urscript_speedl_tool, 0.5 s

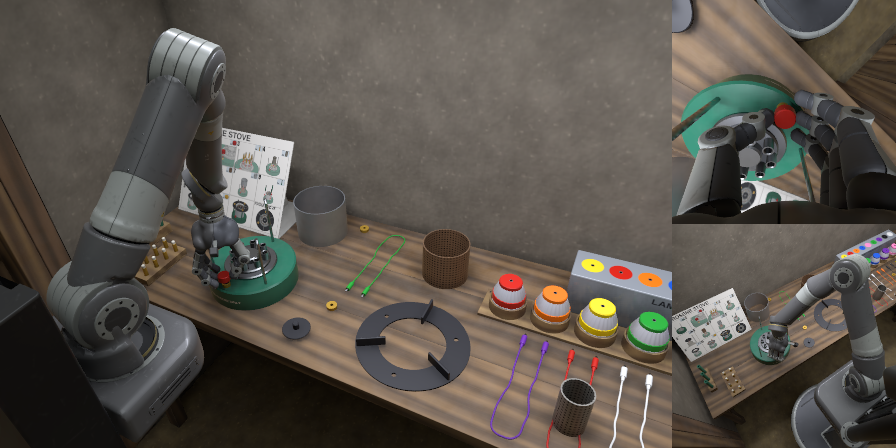R -359 858 1010, -5 100 -1, -99 -5 -11, 27, tips 0 -25 176, 30 22 177, 0 26 178, -30 22 177. Base. Camera 1764, -5 58 81, 100 8 0

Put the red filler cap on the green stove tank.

speedl(in_tool([0.000, 0.000, 0.004, 0.00, 0.00, 0.00]), a=5)
rq_move(235)
set_thumb([0.000, 0.002, -0.001])
set_index([0.000, 0.000, 0.000])
set_middle([0.000, 0.000, 0.000])
set_ring([0.000, 0.000, 0.000])
set_base([0.000, 0.000, 0.000])
